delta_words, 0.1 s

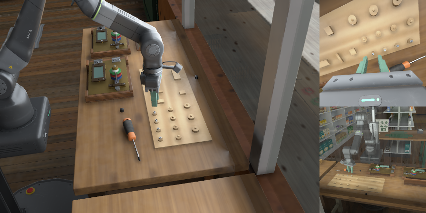R -50 748 1008, 0 100 0, -11 0 -99, 30. Base. Camera 815, -3 61 79, 100 4 0

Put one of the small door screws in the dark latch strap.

R right 2 down 17 near 3
